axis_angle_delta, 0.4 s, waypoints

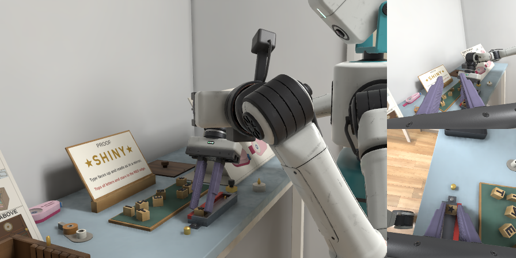R 428 153 40, 4 51 -86, 100 -8 0, 28. L 317 352 303, 60 -79 -10, -80 -60 -3, 40. Base. Camera 65 996 391, 40 -90 -18, -91 -40 -3

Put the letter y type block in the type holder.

right position: 0.0 0.0 0.8; rotation: -0.25 -0.90 -0.37 0.1; gripper: 4.0
left position: 0.0 0.0 0.0; gripper: 3.6
base: 0.0 0.0 0.0
